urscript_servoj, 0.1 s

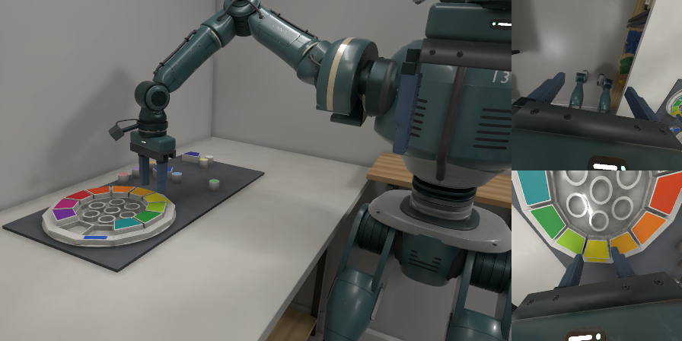R joints 23 119 -65 103 115 -49 -11, 222 -598 855, 1 0 -100, -13 -99 0, 51. L joints 122 16 -99 75 -60 98 -121, 478 51 1126, 0 0 -100, 0 -100 0, 110. Torso joints 352. Base. Camera 874 62 1215, -82 -48 -32, -52 85 7
servoj([0.3975, 2.0778, -1.1398, 1.7951, 2.0017, -0.8485, -0.1957]) # right
rq_move(136) # right
servoj([2.1281, 0.2785, -1.7353, 1.3127, -1.0520, 1.7052, -2.1169]) # left
rq_move(0) # left
set_torso([0.352])
set_base([0.000, 0.000, 0.0000])

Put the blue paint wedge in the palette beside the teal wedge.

servoj([0.4715, 2.1280, -1.3226, 1.7194, 2.1171, -0.8137, -0.2802]) # right
set_base([0.000, 0.000, -0.0001])
